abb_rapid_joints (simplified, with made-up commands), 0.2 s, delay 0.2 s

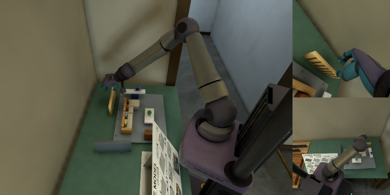R joints 39 57 36 91 63 -9 -132, 671 -127 144, 22 -35 -91, 87 49 2, 25, tips 15 27 124, 23 67 126, 6 67 125, -10 40 66, -21 39 59. Torso joints 794. Base. Camera 112 560 889, 31 -67 -68, -89 -45 4
MoveAbsJ [39.3,57.1,35.5,91.0,63.2,-9.3,-132.5], v10, fine, tool0;
g_MoveTo 25.1;
Set_thumb [15.4,26.8,124.0];
Set_index [23.2,66.9,125.5];
Set_middle [6.3,66.8,125.2];
Set_ring [-9.7,40.4,66.0];
Set_little [-21.5,39.2,59.4];
Set_torso [794.1];
Set_base [0.0,0.0,0.0];

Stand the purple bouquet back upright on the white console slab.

MoveAbsJ [38.4,56.0,34.3,91.0,65.5,-8.3,-133.5], v30, fine, tool0;
g_MoveTo 27.0;
Set_thumb [14.4,24.8,125.0];
Set_index [23.2,69.9,126.6];
Set_middle [6.3,65.8,124.2];
Set_ring [-9.7,40.4,65.7];
Set_little [-21.3,39.3,59.4];
Set_base [0.1,-0.2,0.0];
